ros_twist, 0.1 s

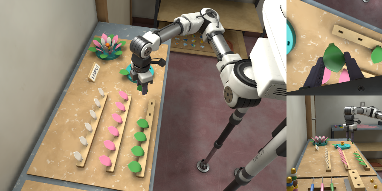R 615 -61 924, -5 -2 -100, -56 83 1, 41. Base. Camera 534 580 1652, 7 -63 -77, -99 -16 4

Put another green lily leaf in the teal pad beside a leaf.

twist: {linear: {x: 0.061, y: -0.160, z: -0.004}, angular: {x: 0.04, y: -0.01, z: 1.69}}
gripper: {position: 0.037}
cmd_vel: {linear: {x: 0.000, y: 0.000}, angular: {z: 0.00}}
